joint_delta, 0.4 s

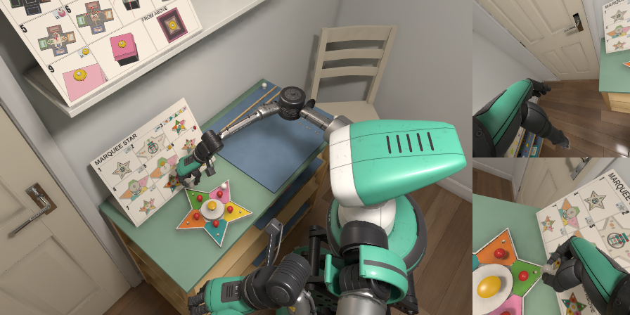R joints 104 39 -92 89 72 -60 35, 633 -107 96, -5 -2 -100, 94 33 -5, 9, tips 15 28 124, 16 60 126, 7 45 63, -10 43 56, -22 42 51. L joints 138 78 -67 107 92 -115 37, 382 371 426, 0 0 -100, -99 -16 0, 96, tips 15 12 123, 21 -106 124, 4 -106 125, -13 -107 122, -28 -104 102. Torso joints 182. Base. Camera 317 569 1158, 13 -61 -78, -98 -20 0

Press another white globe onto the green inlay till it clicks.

R496497499500493505506491t501512497i501489496m500500500r500500500l500500500 B500500500
